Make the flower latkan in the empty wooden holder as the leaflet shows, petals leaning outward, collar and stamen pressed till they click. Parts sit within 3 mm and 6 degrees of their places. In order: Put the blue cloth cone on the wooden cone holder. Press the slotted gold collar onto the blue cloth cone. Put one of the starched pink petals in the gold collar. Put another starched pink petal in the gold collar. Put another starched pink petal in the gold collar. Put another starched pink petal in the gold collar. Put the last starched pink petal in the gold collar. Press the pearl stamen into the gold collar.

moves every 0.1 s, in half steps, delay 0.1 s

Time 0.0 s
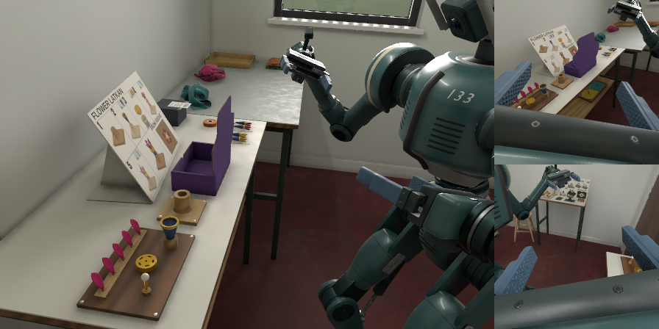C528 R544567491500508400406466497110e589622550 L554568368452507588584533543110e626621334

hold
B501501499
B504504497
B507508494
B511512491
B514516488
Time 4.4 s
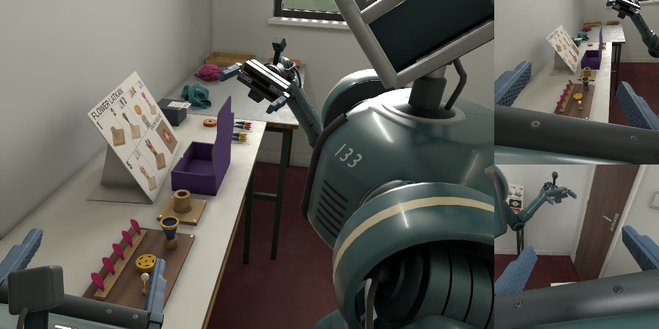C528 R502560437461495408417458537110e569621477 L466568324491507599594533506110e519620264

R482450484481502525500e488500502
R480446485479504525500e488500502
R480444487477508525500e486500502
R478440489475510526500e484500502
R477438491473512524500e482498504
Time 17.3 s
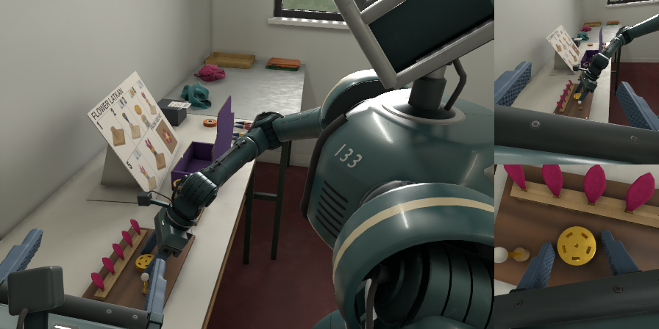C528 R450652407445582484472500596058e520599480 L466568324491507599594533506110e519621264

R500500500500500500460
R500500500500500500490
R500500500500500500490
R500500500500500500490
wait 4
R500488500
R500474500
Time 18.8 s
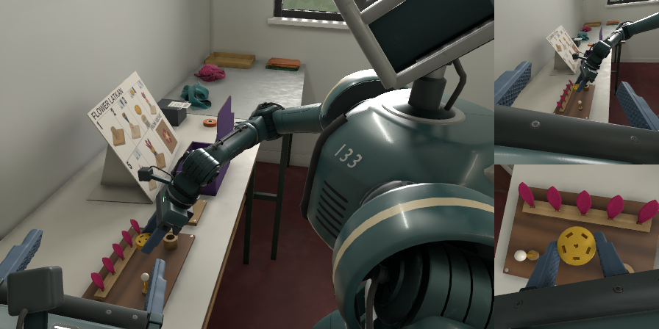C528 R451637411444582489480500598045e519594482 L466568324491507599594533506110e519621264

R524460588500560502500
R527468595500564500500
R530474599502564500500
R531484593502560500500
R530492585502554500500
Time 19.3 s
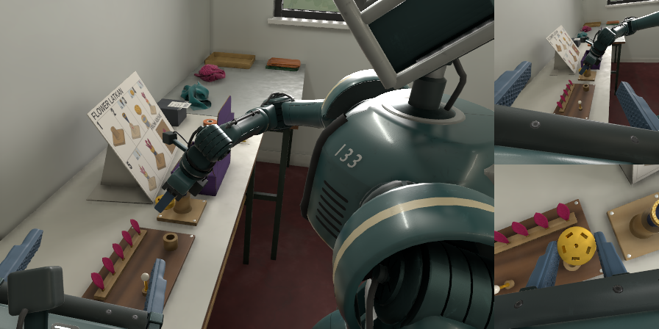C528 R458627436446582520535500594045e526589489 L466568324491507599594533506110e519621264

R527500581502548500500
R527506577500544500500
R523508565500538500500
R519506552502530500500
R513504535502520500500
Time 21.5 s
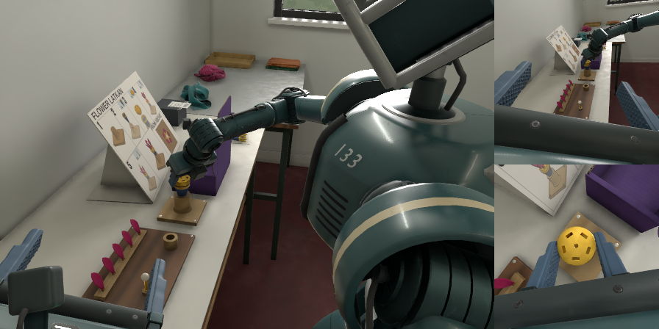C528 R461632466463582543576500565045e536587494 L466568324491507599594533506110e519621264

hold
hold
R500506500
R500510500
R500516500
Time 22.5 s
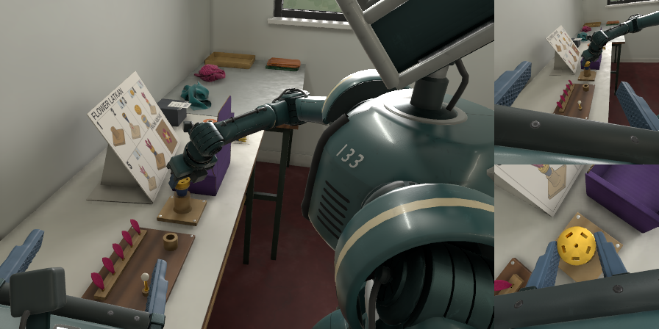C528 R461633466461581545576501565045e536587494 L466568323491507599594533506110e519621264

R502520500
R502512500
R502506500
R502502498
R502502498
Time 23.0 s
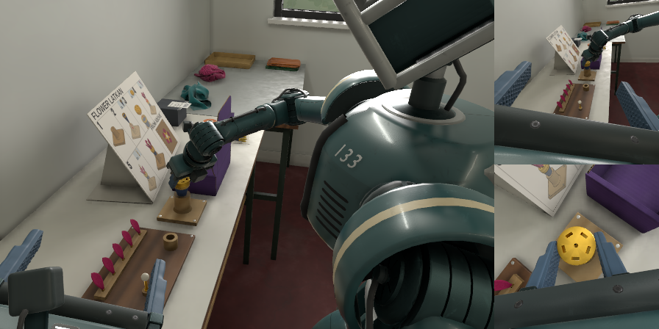C528 R461633466462581544576501565045e537587494 L466568324491507599594533506110e519621264

hold
hold
hold
R500500498500500498513
hold
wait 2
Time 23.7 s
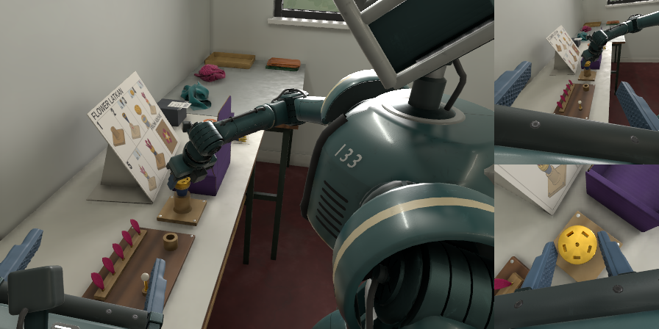C528 R461634465463582544576500565057e536587494 L466568324491507599594533506110e519621264

R500498502
R500488500
R498474500498500500474
R498454498498504500500
R497446494498514498500
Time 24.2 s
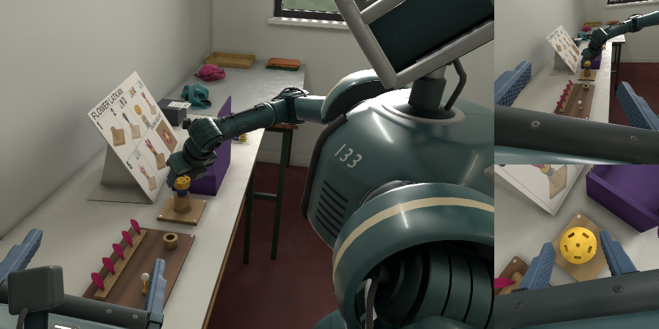C528 R461631465463582543576500565056e536586494 L466568324491507599594533506110e519621264

R490460485492536499500
R483482476488560498500e424508462
R478494471485572496500e416486459
R477498467484578498500e420468459
R477500465484580500500e430462459
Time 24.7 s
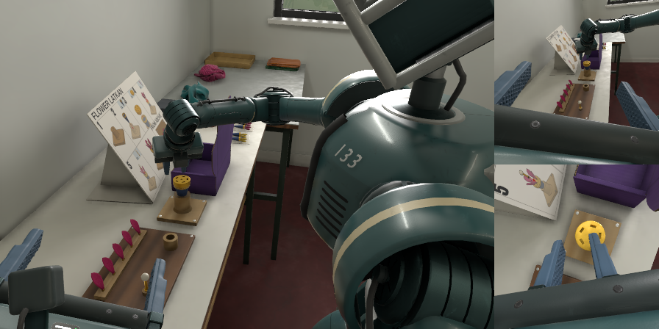C528 R458622461484587546596502529032e521585487 L466568324491507599594533506110e519621264

R475502465484580502500e440460462
R473508463485580508500e453456468
R471514464486580512500e462460471
R471518464488580516500e468460474
R469520462490578517500e477476477
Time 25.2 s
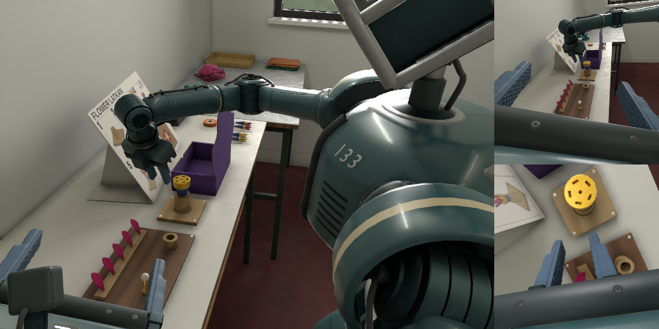C528 R451624451513594532588504453032e505574477 L466568324491507599594533506110e519621264

R467522462491580519500e481498478
R467526462491580519500e487516482
R465526464490578517500e490520483
R465522464490574517500e492518487
R470522470492566517500e497520492
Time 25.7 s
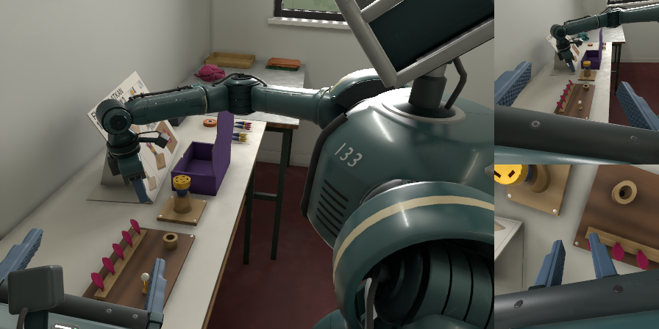C528 R442630440515598510530505405032e500573471 L466568324491507599594533506110e519620264

R474522475494554513500e499516494
R484530484495536509500
R491534491497520506500
R495528497
R500518500500502500500
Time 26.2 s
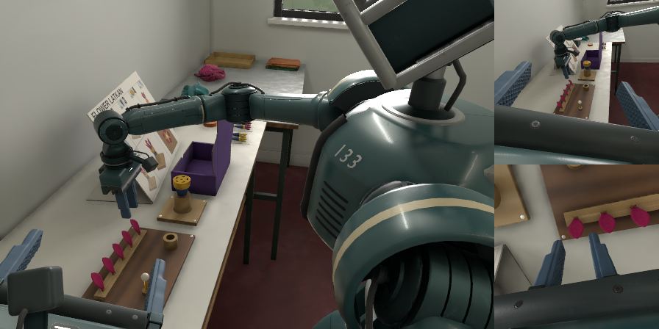C528 R436638434507600499486500401032e500578469 L466568324491507599594533506110e519621264

R500508500
R500504500
hold
hold
hold
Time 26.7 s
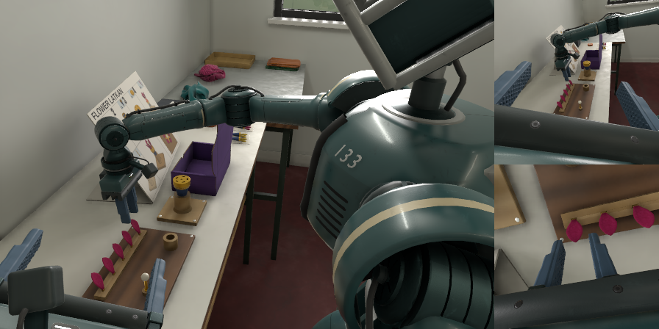C528 R436640434507600499485500401032e499579468 L466568324491507599594533506110e519621264

R500510500
R502522502
R502528502500502500500
R502528502
R502524500
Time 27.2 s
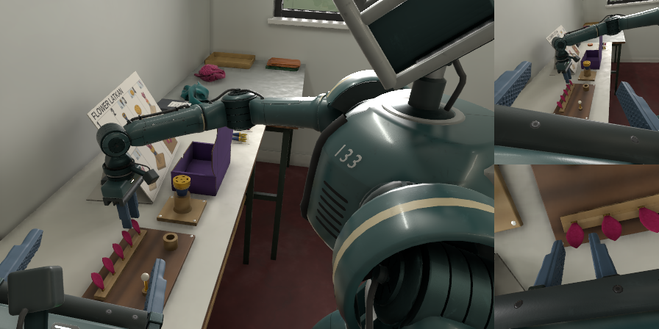C528 R436645434507600499484500401032e500581468 L466568324491507599594533506110e519621264

R502516498
R500508500
hold
R500500500
R500500500500500500468
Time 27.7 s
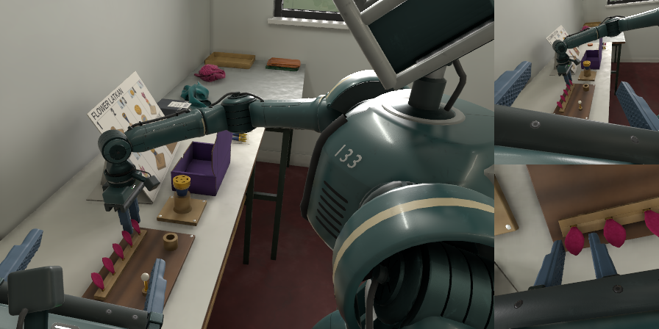C528 R436648434507600499484500401032e500583468 L466568324491507599594533506110e519621264

hold
hold
hold
hold
hold
R500486500
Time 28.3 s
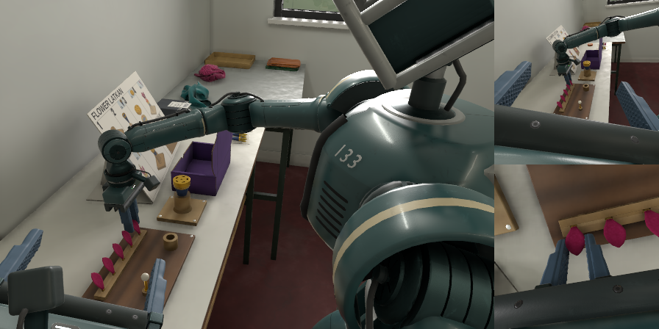C528 R436648434507600499484500401022e500583468 L466568324491507599594533506110e519621264

R498470500
R498456502
R501448506500502500500
R511436519500506500500
R519426532500508502500e523462537
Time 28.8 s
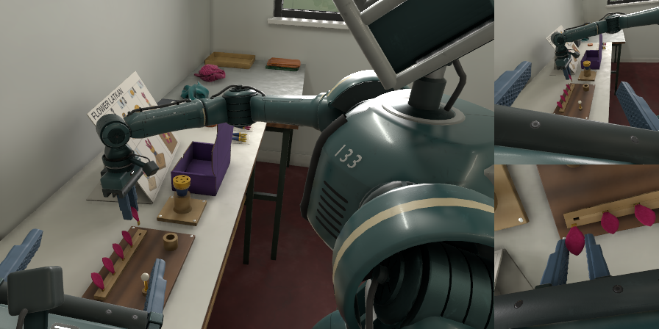C528 R437637435507600499483500401022e500579469 L466568324491507599594533506110e519621264

R529420549501512504500e533456548
R539420563500518502500
R549440578500522502500
R552464586503522504500
R552484584503522504500
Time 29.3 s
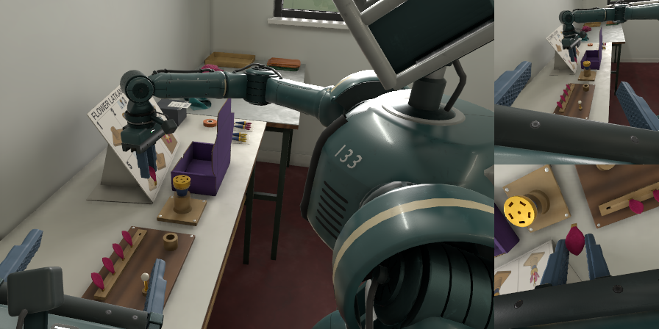C528 R447618453503600499468500405022e511570483 L466568324491507599594533506110e519621264

R547498574501520504500
R532512554500514502500
R519522532502508500500
R508524515502504500500
R503520506
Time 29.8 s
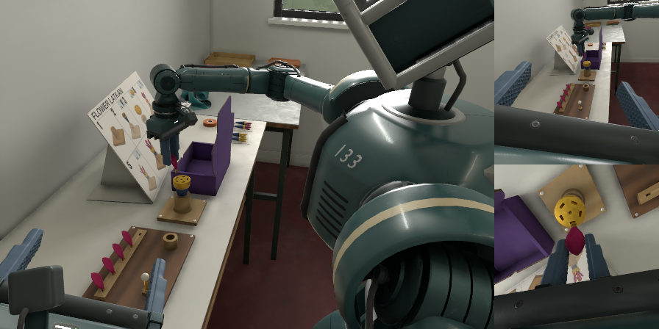C528 R455620468500600500455500411022e526570493 L466568324491507599594533506110e519621264

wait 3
R500500500
hold
hold
R498504500
R496508503
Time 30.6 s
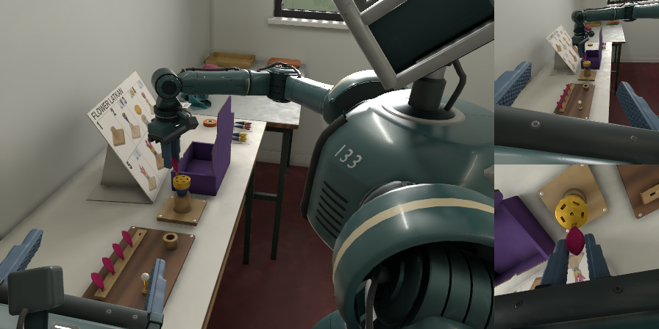C528 R456622468500600500455500411022e527571493 L466568324491507599594533506110e519621264

R498510502
R500510500
R500508500
R500506500
hold
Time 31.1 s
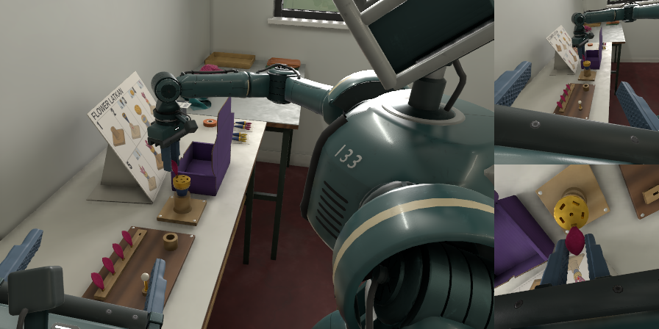C528 R455624469500600500455500411022e527572493 L466568324491507599594533506110e519621264

hold
hold
R500506500
R500510500500500500510
R500508500500500500507
hold
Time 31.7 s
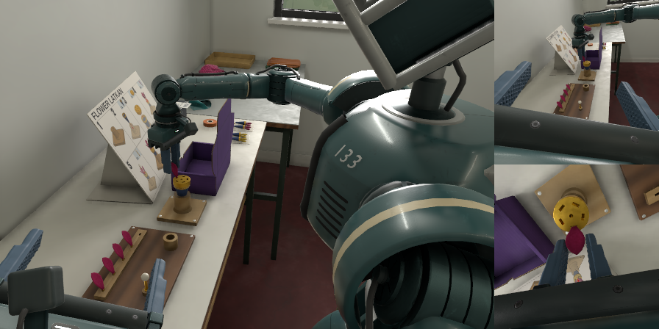C528 R455626469500600500455500411029e527573493 L466568324491507599594533506110e519621264

hold
R500498500
R500488500
R500474500
R497454496
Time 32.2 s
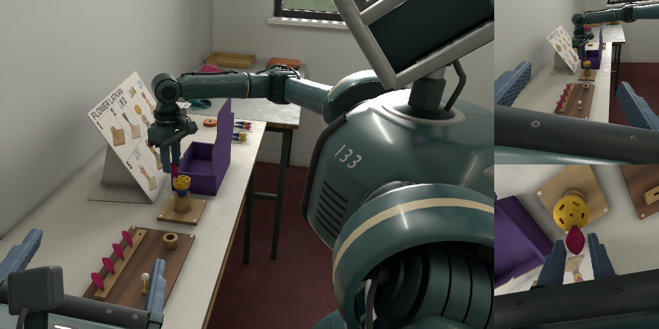C528 R455624469500600500455500411029e527572493 L466568324491507599594533506110e519621264

R494442489500498500503e492478497
R483452464498492498500e470476486
R469472436497488496500
R456494415499484496500
R453514408499482496500
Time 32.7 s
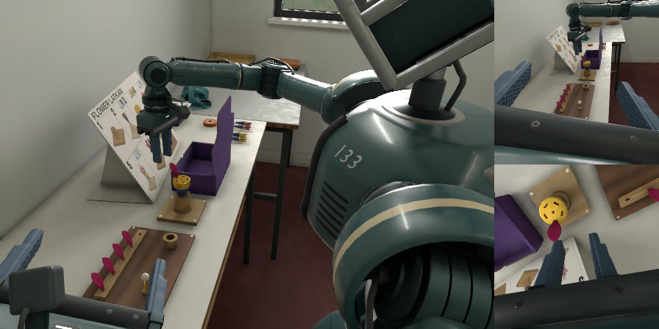C528 R450613458502600499461500408032e520568490 L466568324491507599594533506110e519621264

R455536409499482496500
R458554413500482498500
R460564417498484498500
R461564425498486498500
R469560434500486498500
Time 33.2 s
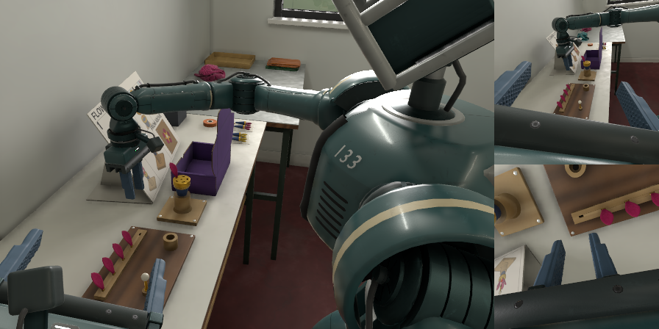C528 R439626434505600499477500403032e503573474 L466568324491507599594533506110e519621264

R475554447500488498500e469518450
R483548466e479514465
R491540481500498500500
R497530494
R498518498
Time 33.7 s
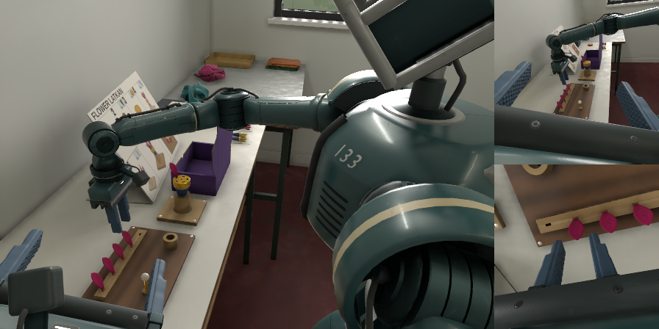C528 R434639423507600499484500401032e495579462 L466568324491507599594533506110e519621264

R498508500
R500502500
hold
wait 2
R502510500500498500500
R502520500
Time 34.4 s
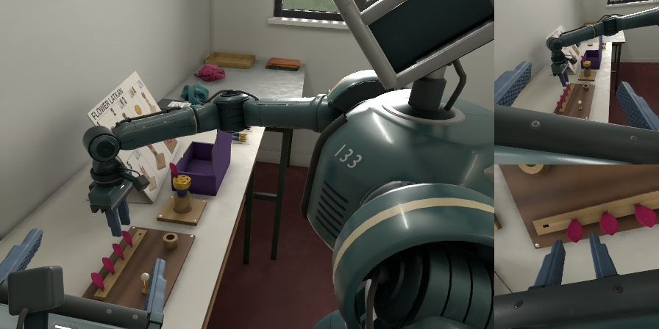C528 R434641423507600499484500401032e495580461 L466568324491507599594533506110e519621264

R502526502
R502524500
R502520500
R502516500
hold
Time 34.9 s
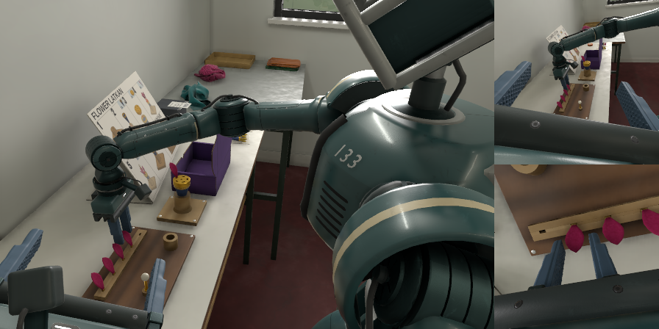C528 R435647423507600499484500401032e496583461 L466568324491507599594533506110e519621264

R500502500
R500500500500500500468
hold
hold
hold
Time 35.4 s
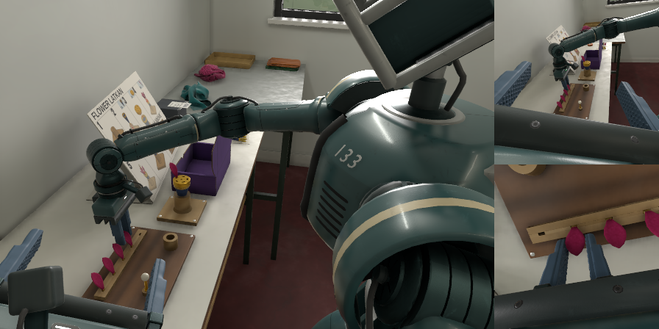C528 R435648423507600499484500401023e496583461 L466568324491507599594533506110e519621264

hold
hold
R498488500
R498474500
R498458502
R501448506500496500500
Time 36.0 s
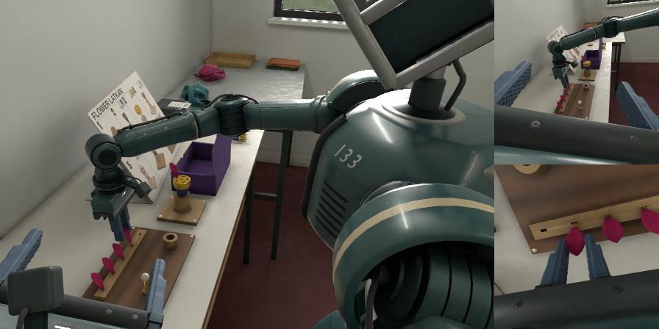C528 R435644423507600499485500401022e496582461 L466568324491507599594533506110e519621264

R506438513500490500500
R513428524498482500500e515464532
R523416537498472502500e520452544
R531408548498464502500e531456550
R538418559500458500500e542468553
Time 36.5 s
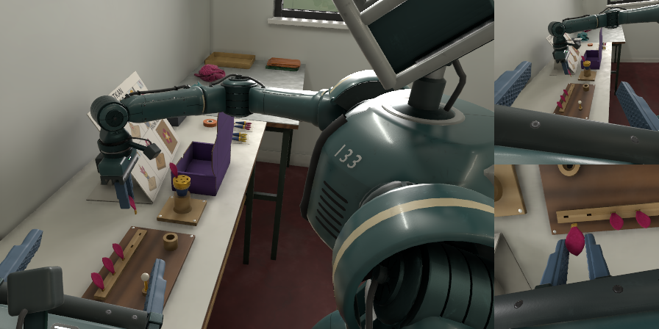C528 R438624430505600500503500400022e499573469 L466568324491507599594533506110e519621264

R544436569498450500500e550472558
R551460580498442502500
R554480585498438502500
R549492578496442503500
R543504565496450501500
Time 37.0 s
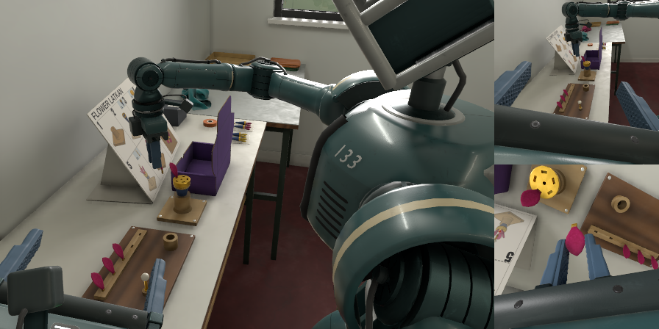C528 R451611451501600501552500415022e514567485 L466568324491507599594533506110e519621264

R528516545500466500500
R516528526500480502500
R508538513500490500500
R503542506
R500534500
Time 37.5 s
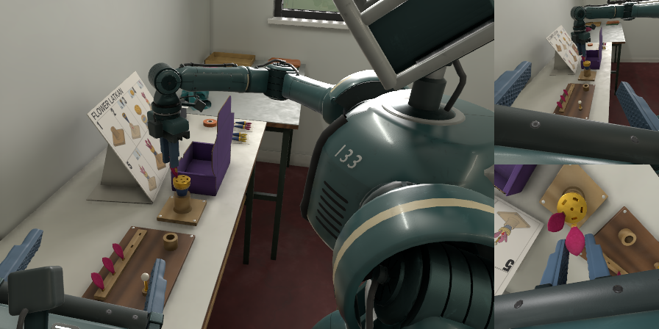C528 R457618460500600500571500429022e525569492 L466568324491507599594533506110e519621264

R500524500
hold
hold
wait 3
R500506498
R500512498
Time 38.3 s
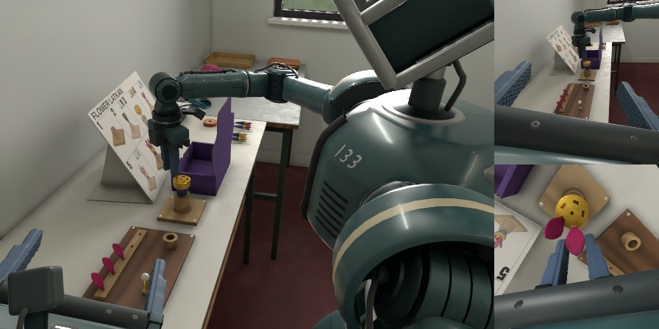C528 R457622460500600500571500429022e525571492 L466568324491507599594533506110e519621264

R500512500
R498510500
hold
R500502500
hold
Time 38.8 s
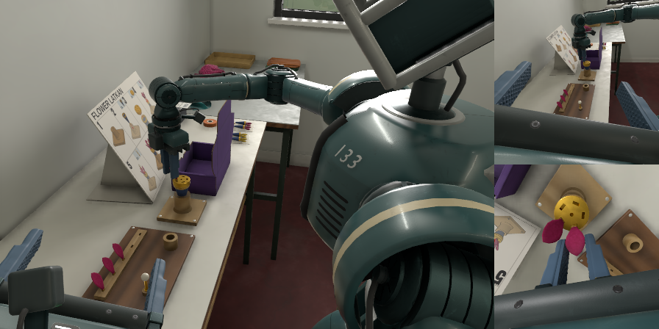C528 R456625460500600500571500429022e525572492 L466568324491507599594533506110e519621264

hold
R500504500
R500510500500500500510
R500508500500500500507
hold
hold
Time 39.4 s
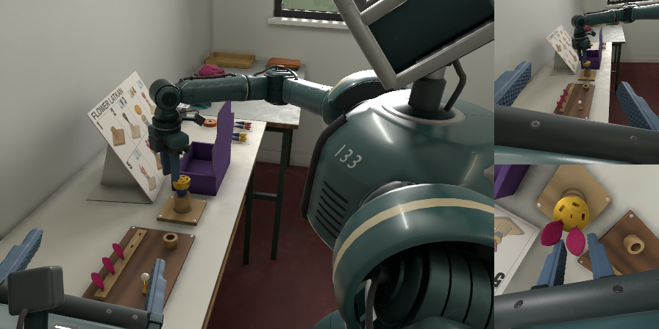C528 R456626460500600500571500429029e525573492 L466568324491507599594533506110e519621264

R500498500
R500488500
R500474500e498484500
R499454496500502500500
R494440489500506500503
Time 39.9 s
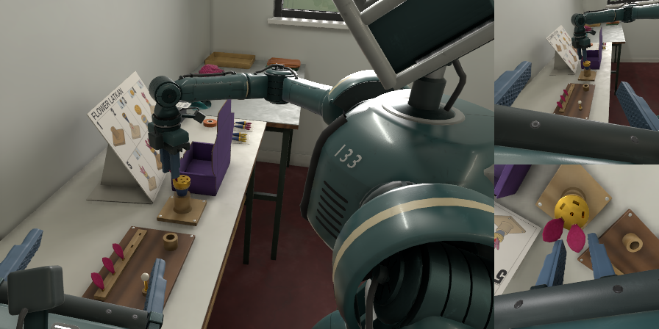C528 R456623460500600500571500429029e525571492 L466568324491507599594533506110e519621264

R478452461502522500500
R462474431502540498500
R452494412504550497500
R450514404504554497500e423502438
R450536404502554498500e428510433
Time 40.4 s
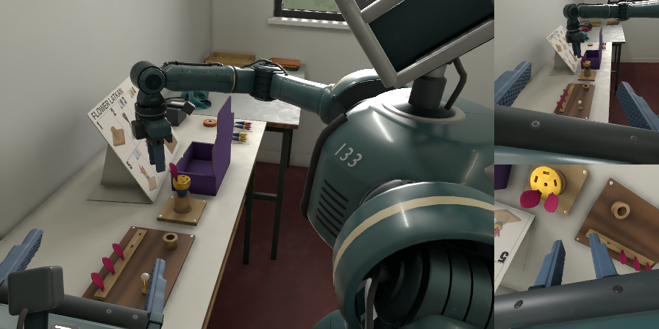C528 R449614446502600501549500413032e513568484 L466568324491507599594533506110e519620264

R453552410502550498500e438520432
R456562413502548498500e444530427
R456564417502546498500e451528426
R462560429500540500500
R470554442500534500500
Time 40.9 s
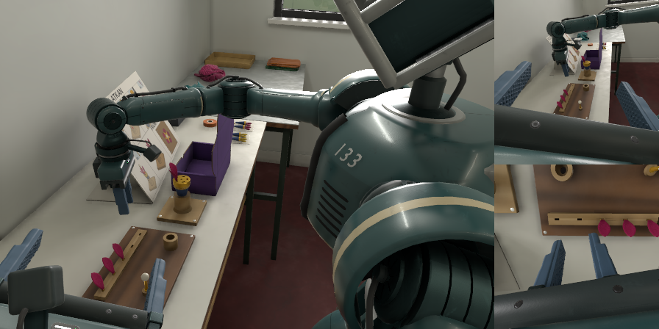C528 R437627421506600500503500400032e496574464 L466568324491507599594533506110e519621264

R481546464500522500500
R489542481500512500500
R495532493
R498522498
hold
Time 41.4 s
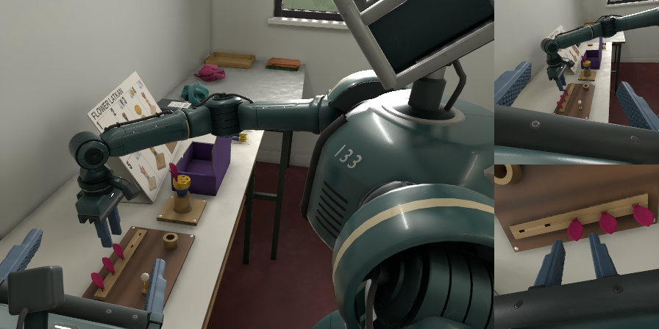C528 R433640411508600499484500401032e491580453 L466568324491507599594533506110e519621264

R500502500
hold
hold
hold
R502510500
R502520500
